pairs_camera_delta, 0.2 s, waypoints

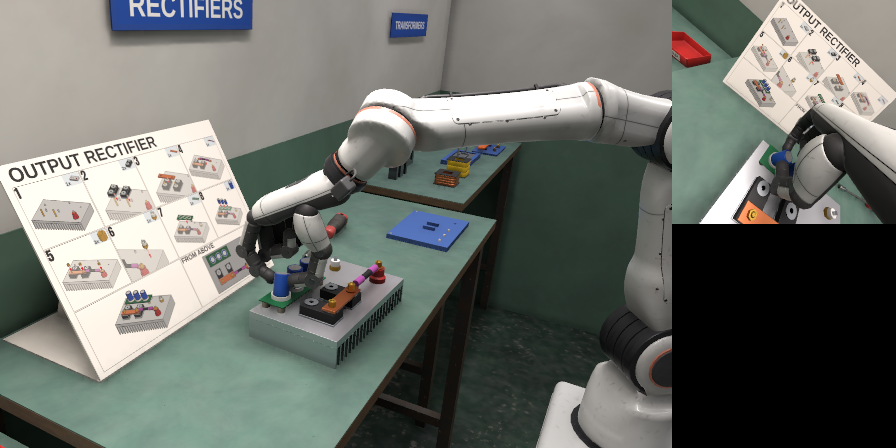R -83 94 866, -7 93 37, -93 -19 31, 8, tips 24 45 154, 25 86 157, 9 63 89, -14 60 80, -31 59 73. Base. Camera 476, 6 -93 -36

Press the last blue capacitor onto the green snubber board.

position x=+0 y=-1 z=+1 grip=-8 thumb thumb_x=+1 thumb_y=+8 thumb_z=-3 index index_x=+1 index_y=-8 index_z=-3 middle middle_x=+0 middle_y=+0 middle_z=+0 ring ring_x=+0 ring_y=+0 ring_z=+0 little little_x=+0 little_y=+0 little_z=+0 | base forward=+0 left=+0 turn_left=+0.0
